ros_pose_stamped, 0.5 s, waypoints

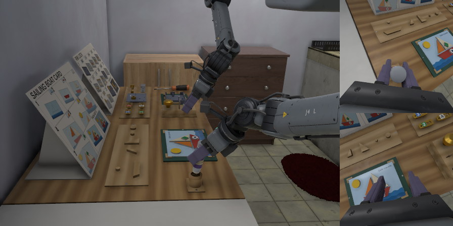R 277 -301 114, 51 -13 -85, -23 -97 0, 60. L 294 64 97, 55 -39 -74, -58 -82 0, 29. Base. Camera 423 813 508, -7 -93 -35, -100 6 2
right_pose: {position: {x: 0.2771, y: -0.3012, z: 0.1138}, orientation: {x: 0.955, y: -0.112, z: 0.271, w: 0.034}}
right_gripper: {position: 0.0597}
left_pose: {position: {x: 0.2938, y: 0.0642, z: 0.0967}, orientation: {x: 0.890, y: -0.282, z: 0.341, w: 0.110}}
left_gripper: {position: 0.0287}
base: {forward: 0.0000, left: 0.0000, turn_left: 0.000}

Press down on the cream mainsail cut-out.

right_pose: {position: {x: 0.2777, y: -0.3013, z: 0.1140}, orientation: {x: 0.955, y: -0.113, z: 0.271, w: 0.034}}
left_pose: {position: {x: 0.2948, y: 0.0635, z: 0.0927}, orientation: {x: 0.890, y: -0.283, z: 0.341, w: 0.110}}
left_gripper: {position: 0.0155}
base: {forward: 0.0000, left: -0.0001, turn_left: 0.000}
